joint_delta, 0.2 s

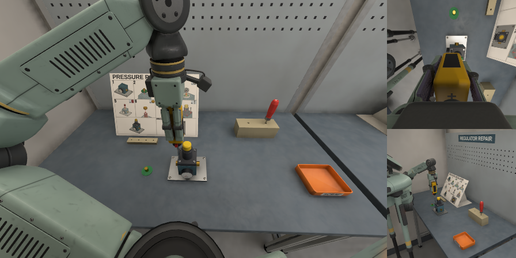R joints -55 113 46 118 46 113 29, 503 -65 247, 1 0 -100, 94 -35 0, 41. Torso joints 598. Base. Camera 234 -26 485, 70 -24 -67, -32 -95 0

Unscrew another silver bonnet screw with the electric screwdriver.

R499494506508504494500491 B500500500
